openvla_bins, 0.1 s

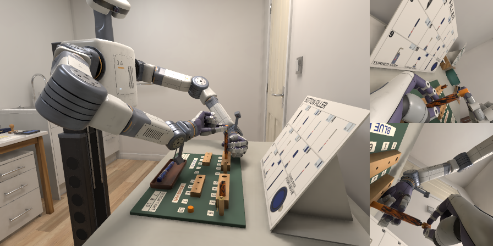R 143 15 779, 100 0 9, -8 -36 93, 1, tips 15 36 125, 16 58 126, 7 45 65, -10 42 57, -22 42 52. L 162 86 799, -72 10 -69, -68 -29 67, 10, tips 15 -33 125, 24 -56 126, 6 -60 126, -10 -43 55, -22 -42 51. Base. Camera 1121, -3 -98 -18

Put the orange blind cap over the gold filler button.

128 130 128 128 128 128 1 128 128 128 128 128 128 128 128 128 128 128 128 128 128 128 128 128 128 128 128 128 0 128 128 128 128 128 128 128 128 128 128 128 128 128 128 128 128 128 128
